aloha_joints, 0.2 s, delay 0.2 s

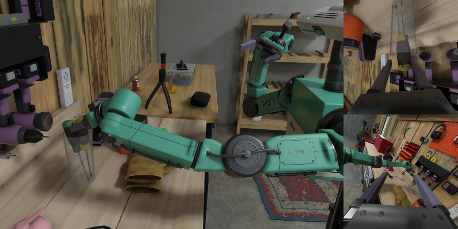R joints 34 44 44 138 -67 88 -14, 260 -139 381, 57 82 -7, 77 -50 40, 80. L joints 79 13 -35 31 -107 52 145, 753 68 196, 71 -51 -48, 55 83 -6, 50. Torso joints 831. Camera 405 779 529, 11 -92 -37, -99 -13 1
[1.382, 0.235, -0.611, 0.543, -1.872, 0.904, 2.538, 0.63, 0.594, 0.761, 0.759, 2.407, -1.161, 1.536, -0.245, 1.00, 0.831]

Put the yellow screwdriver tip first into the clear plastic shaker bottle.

[1.366, 0.285, -0.620, 0.638, -1.876, 0.937, 2.595, 0.63, 0.595, 0.763, 0.759, 2.409, -1.160, 1.535, -0.242, 1.00, 0.831]
